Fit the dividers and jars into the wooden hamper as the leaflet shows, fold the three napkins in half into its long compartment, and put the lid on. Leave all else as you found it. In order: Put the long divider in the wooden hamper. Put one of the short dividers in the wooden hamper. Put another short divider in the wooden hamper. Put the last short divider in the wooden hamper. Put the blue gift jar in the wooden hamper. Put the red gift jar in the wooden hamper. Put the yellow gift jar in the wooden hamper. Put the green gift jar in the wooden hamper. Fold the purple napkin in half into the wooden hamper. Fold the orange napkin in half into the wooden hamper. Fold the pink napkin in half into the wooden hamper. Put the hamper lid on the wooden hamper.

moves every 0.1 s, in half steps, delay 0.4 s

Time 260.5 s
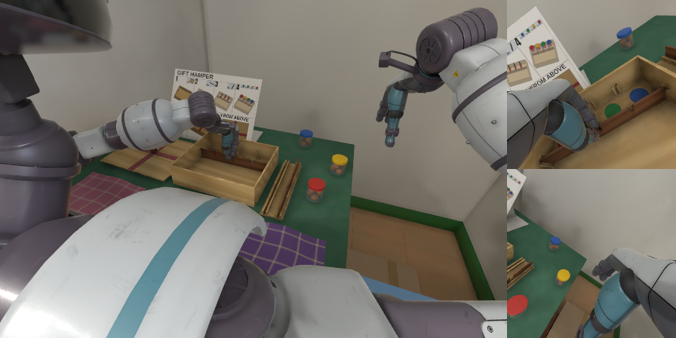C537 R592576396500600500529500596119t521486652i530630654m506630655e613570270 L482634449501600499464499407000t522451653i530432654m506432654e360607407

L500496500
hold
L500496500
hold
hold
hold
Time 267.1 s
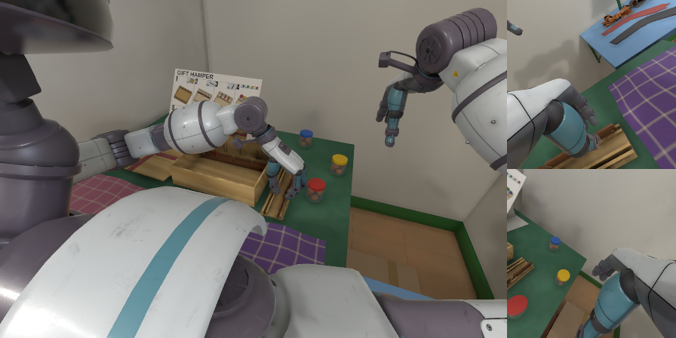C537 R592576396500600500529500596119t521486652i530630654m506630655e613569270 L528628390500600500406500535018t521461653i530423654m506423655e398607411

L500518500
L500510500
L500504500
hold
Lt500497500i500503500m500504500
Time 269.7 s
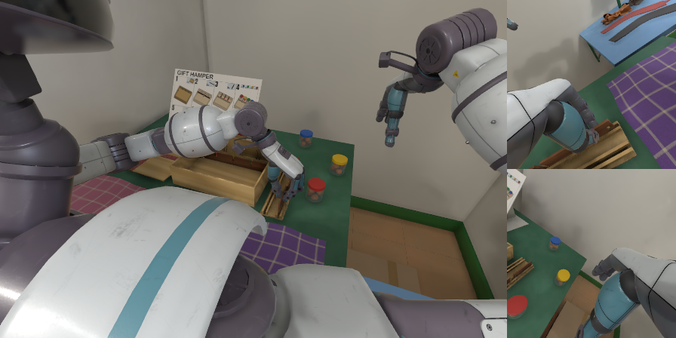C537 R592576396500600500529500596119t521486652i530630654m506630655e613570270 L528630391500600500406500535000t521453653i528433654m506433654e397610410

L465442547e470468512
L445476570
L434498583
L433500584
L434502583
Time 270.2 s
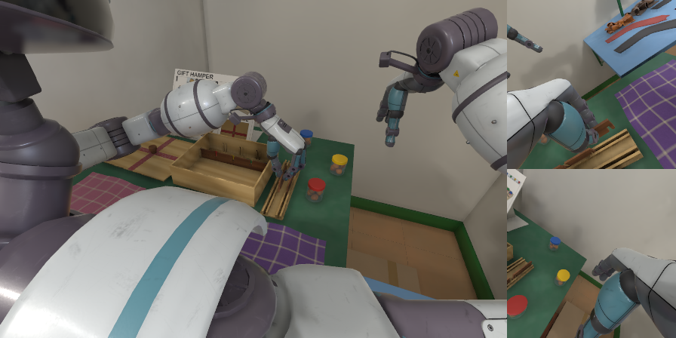C537 R592576396500600500529500596119t521486652i530630654m506630655e613569270 L526610393500600501406500535000t521453653i528433654m506433654e399599414

L436500582500502500500
L436500582
L434500583e449488499
L435500585e451486498
L435500585e458484499
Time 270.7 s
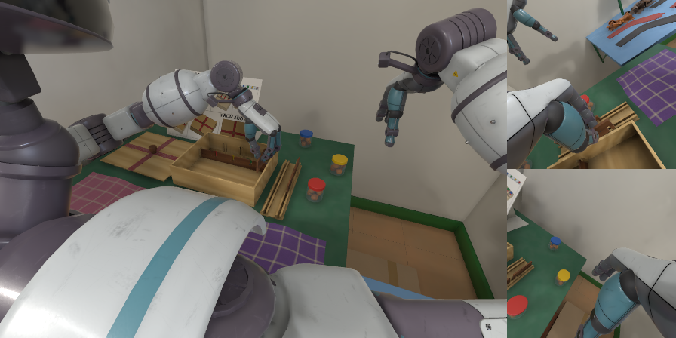C537 R592576396500600500529500596119t521486652i530630654m506630655e613570270 L509609413500600500406500535000t521453653i528433654m506433654e384597415

L434500583
L434500583
L436500582
L436502582
L434502583
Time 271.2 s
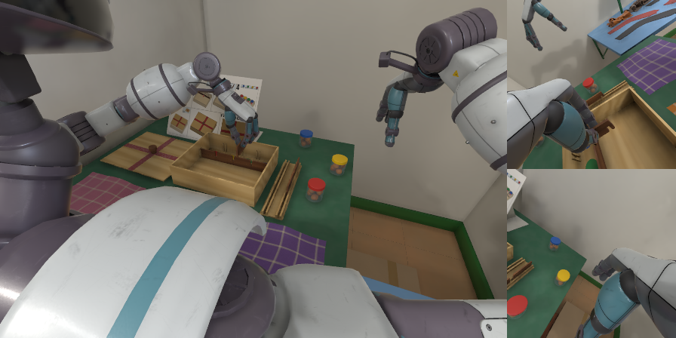C537 R592576396500600500529500596119t521486652i530630654m506630655e613570270 L492609434501600500407501536000t521453653i528433654m506433654e372596414

L439506578501502502500e481486499
L455528558e485496497
L473550534e487512493
L491558512e493522492
L498548505
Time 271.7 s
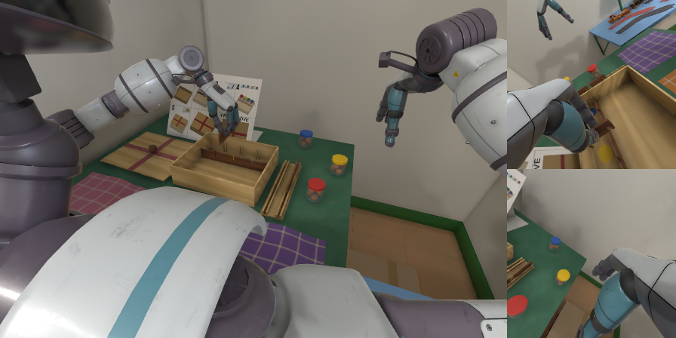C537 R592576396500600500529500596119t521486652i530630654m506630655e613570270 L475609454501600500407501536000t521453653i528433654m506433654e364594412

L501532502
L500522500
hold
hold
hold
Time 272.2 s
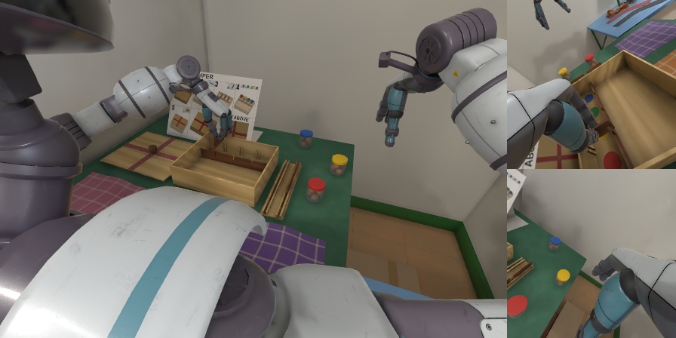C537 R592576396500600500529500596119t521486652i530630654m506630655e613570270 L470619460500600500407500537000t521453653i528433654m506433654e362596411

L499500498
hold
L500502500499502498500
L502504503499506498500
L505506504
L504508503500504500500
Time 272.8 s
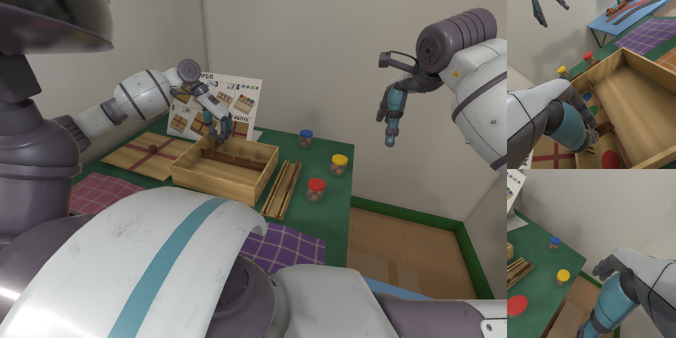C537 R592576396500600500529500596119t521486652i530630654m506630655e613570270 L470622460500600500407500537000t521453653i528433654m506433654e361597411

L501508502
L498510501
L500512500t502476490m500510495
L500516500
L500518500
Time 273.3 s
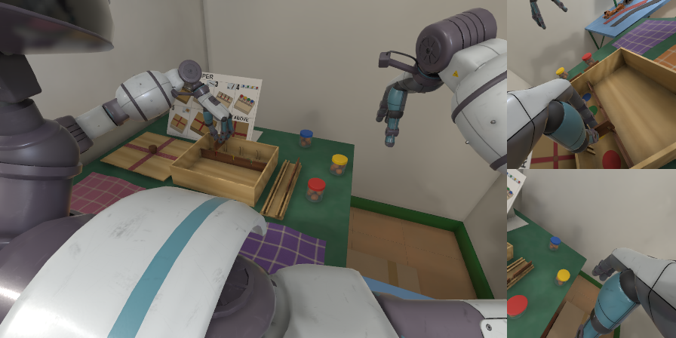C537 R592576396500600500529500596119t521486652i530630654m506630655e613570270 L471623461500600500408501539000t521453653i528433654m506433654e363598411

L500518500
L500518500
L500516500
L500514500
L500514500
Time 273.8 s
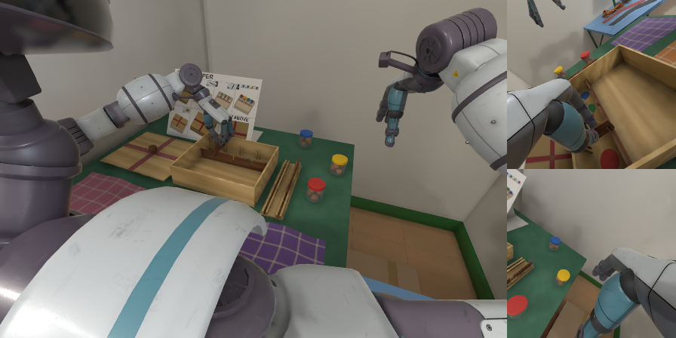C537 R592576396500600500529500596119t521486652i530630654m506630655e613570270 L471626461500600500408500540000t521452652i528433654m505433654e363600410

L500516500
L500518500
L500516500
L500516500
L500514500
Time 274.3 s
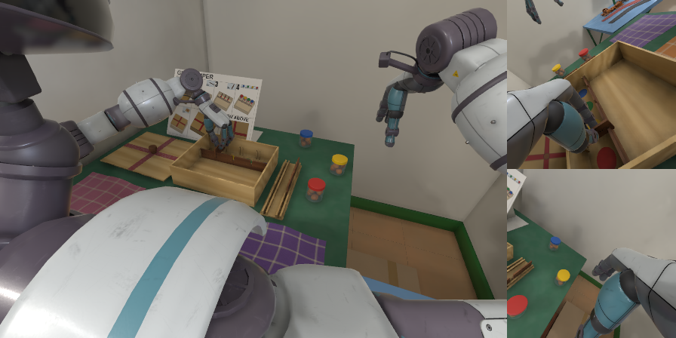C537 R592576396500600500529500596119t521486652i530630654m506630655e613570270 L471630461500600500408500540000t521452652i528433654m505433654e363602410

L500512500
L500508500
hold
hold
hold
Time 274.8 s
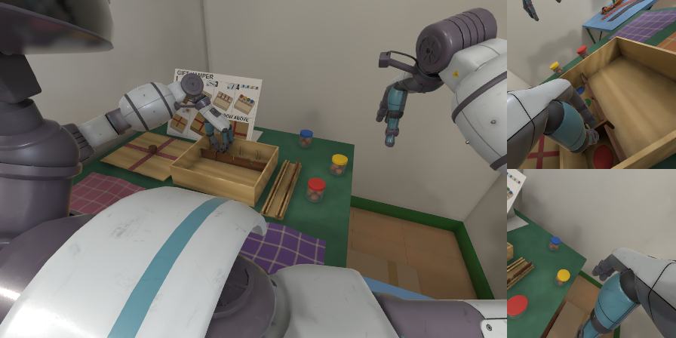C537 R592576396500600500529500596119t521486652i530630654m506630655e613570270 L471635461500600500408501540000t521452652i528433654m505433654e363604409

Lt501488496i501508497m501504498
Lt499500500i500501500m500501500
Lt500501500i500499500m500499500
hold
Lt500500499i500499500m500499500
Li500499500m500499500
